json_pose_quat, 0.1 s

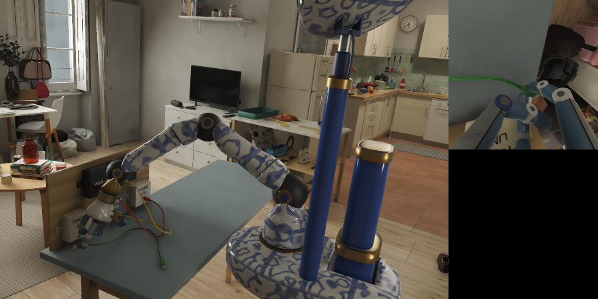R 623 296 52, 19 37 -91, 42 81 42, 24, tips 0 29 102, 12 11 148, -12 7 148. Base. Camera -215 1099 710, 41 -87 -27, -89 -44 8
{"arm": {"position": [0.623, 0.296, 0.052], "rotation": [0.049, 0.229, 0.950, 0.207], "gripper": 0.024, "thumb": [0.000, 0.029, 0.102], "index": [0.012, 0.011, 0.148], "middle": [-0.012, 0.007, 0.148]}, "base": [0.000, 0.000, 0.000]}

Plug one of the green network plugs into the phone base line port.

{"arm": {"position": [0.622, 0.294, 0.052], "rotation": [0.052, 0.250, 0.944, 0.208], "gripper": 0.008, "index": [-0.002, 0.010, 0.142], "middle": [0.002, 0.006, 0.141]}}
